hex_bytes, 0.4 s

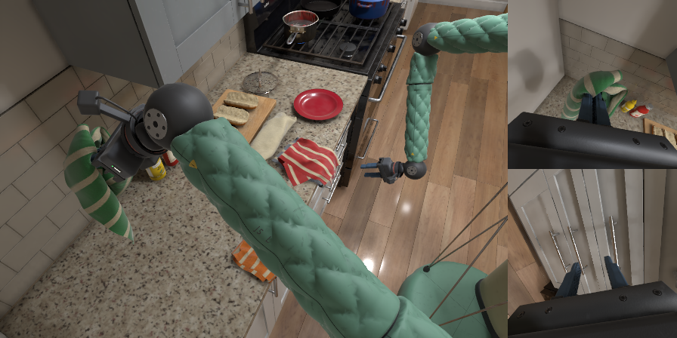R 410 1186 950, -79 46 39, -42 -89 20, 44. L -291 384 364, -82 53 20, 23 0 97, 4. Base. Camera 1366, -6 76 64, 100 8 0

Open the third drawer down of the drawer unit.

6D9576ADD80579182C99F8008007FB800800800FD9800800800
